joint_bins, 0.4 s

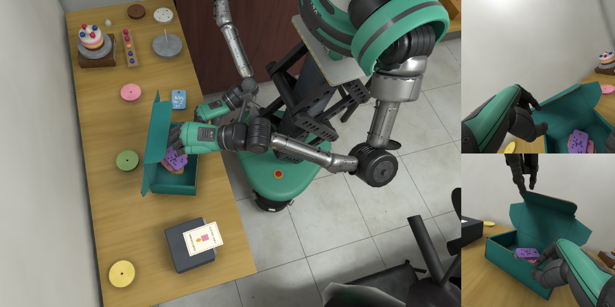R joints 64 12 -108 94 -10 -76 131, 470 107 869, 45 34 -83, 89 -20 41, 0, tips 16 38 124, 16 56 126, 6 45 62, -10 43 55, -22 41 51. L joints 17 41 -12 115 48 -50 8, 542 178 1037, 37 -30 -88, -83 32 -46, 15, tips 15 -25 124, 15 -65 125, 7 -43 74, -10 -40 66, -21 -39 60. Torso joints 330. Base. Camera 602 552 1792, -20 -36 -91, -93 36 6

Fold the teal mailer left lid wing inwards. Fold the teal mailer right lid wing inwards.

134 139 138 146 139 119 122 21 127 122 128 127 133 127 128 127 135 128 125 133 128 126 133 148 137 137 76 175 108 116 10 128 123 127 129 133 127 128 128 127 128 128 127 128 128 127 128 128 128 128
